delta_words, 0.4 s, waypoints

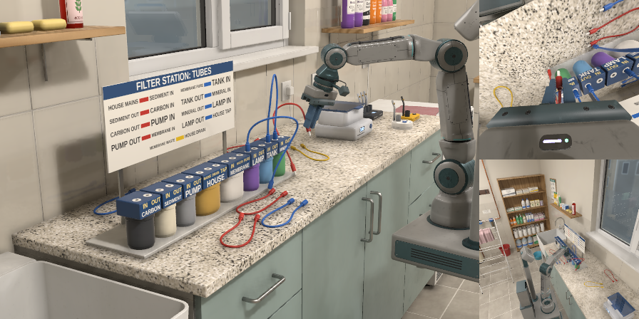R 211 432 1997, -31 95 7, -71 -19 -68, 13. Base. Camera 1523, -1 26 96, 100 2 0

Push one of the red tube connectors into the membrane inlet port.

R left 41 up 3 away 34 tipaway 19 ccw 8 tipleft 12 close 13 B500500500
